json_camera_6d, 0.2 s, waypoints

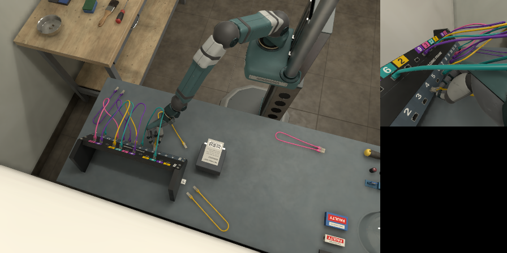R -168 82 1253, -3 94 34, -97 -11 22, 1, tips 14 36 123, 16 58 125, 7 45 63. Base. Camera 2090, -5 -38 -93
{"arm": {"position": [-0.168, 0.082, 1.253], "rotation": [-0.242, 0.324, -0.914, -0.970, -0.109, 0.218], "gripper": 0.001, "thumb": [0.014, 0.036, 0.123], "index": [0.016, 0.058, 0.125], "middle": [0.007, 0.045, 0.063]}, "base": [0.000, 0.000, 0.000]}

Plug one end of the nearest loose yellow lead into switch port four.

{"arm": {"position": [-0.169, 0.082, 1.253], "rotation": [-0.235, 0.359, -0.903, -0.972, -0.098, 0.214], "gripper": 0.000, "thumb": [0.016, 0.049, 0.119], "index": [0.018, 0.045, 0.121], "middle": [0.006, 0.045, 0.064]}, "base": [0.000, 0.000, 0.001]}
